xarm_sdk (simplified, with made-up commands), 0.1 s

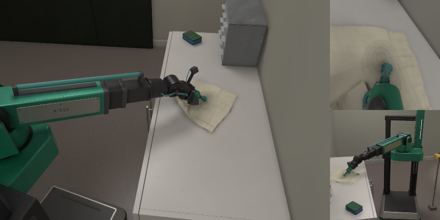R 557 -531 852, 55 -57 -61, -21 -80 56, 40. Camera -308 -678 1617, 67 26 -69, 35 -94 -1
arm.set_servo_cartesian([556.7, -531.4, 851.8, 137.6, -33.9, 12.3])
arm.set_gripper_position(850)

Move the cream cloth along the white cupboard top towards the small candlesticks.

arm.set_servo_cartesian([576.1, -531.6, 850.7, 137.6, -33.9, 13.3])
